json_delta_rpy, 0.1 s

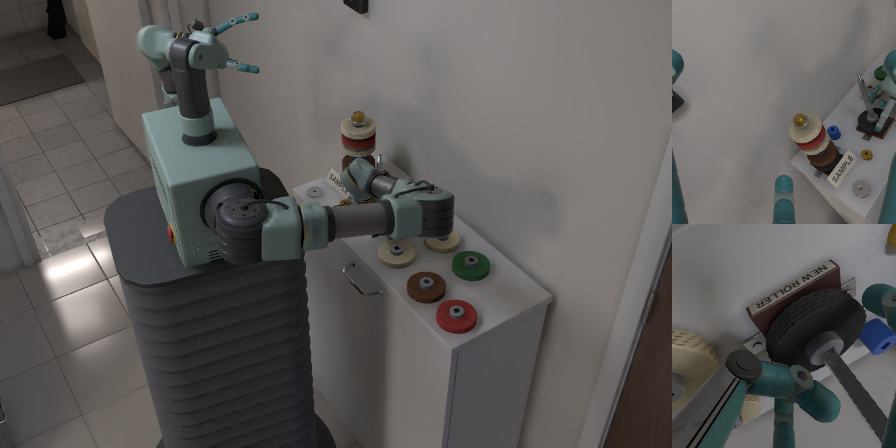R 444 92 42, 31 34 -89, 59 66 46, 92, tips 0 27 100, 58 34 147, -58 34 146. L 239 382 421, 88 -47 -7, -47 -88 1, 142, tips 0 82 147, 71 -41 147, -71 -41 147. Base. Camera -183 -1300 1307, 27 72 -64, 93 -37 -2

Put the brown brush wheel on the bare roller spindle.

{"right": {"position": {"x": -3.7, "y": -18.8, "z": 9.1}}}
